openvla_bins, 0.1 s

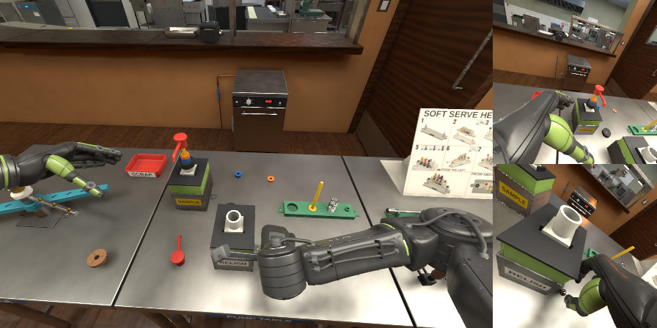R 52 232 525, -2 73 68, 17 -67 73, 30, tips 15 24 124, 24 69 126, 6 70 125, -10 40 66, -21 39 60. L -303 18 453, 76 39 52, 15 67 -73, 96, tips 15 12 123, 21 -106 124, 4 -106 125, -13 -107 122, -28 -104 102. Base. Head 11 43. Camera 1437, 0 -73 -68

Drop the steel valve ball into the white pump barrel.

128 131 131 128 128 128 79 128 128 128 128 128 128 128 128 128 128 128 128 128 128 128 128 128 128 128 128 128 255 128 128 128 128 128 128 128 128 128 128 128 128 128 128 128 128 128 128 128 128
